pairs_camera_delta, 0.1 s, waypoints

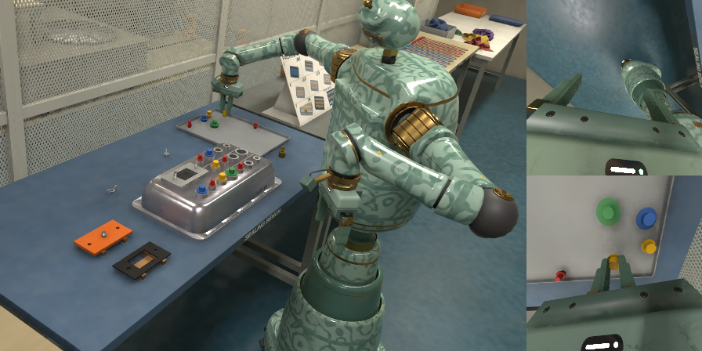R -150 -257 2053, -14 86 49, -92 -30 26, 16. L 144 121 1131, -15 86 48, -22 -50 84, 110. Base. Camera 839, 15 -86 -48

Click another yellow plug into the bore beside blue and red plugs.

R: position x=+4 y=+5 z=-71 rotation rx=-0.2 ry=-0.2 rz=-0.2 grip=-16 | L: position x=+0 y=+0 z=+0 rotation rx=+0.1 ry=+0.0 rz=+0.1 | base forward=+1 left=+0 turn_left=+0.0
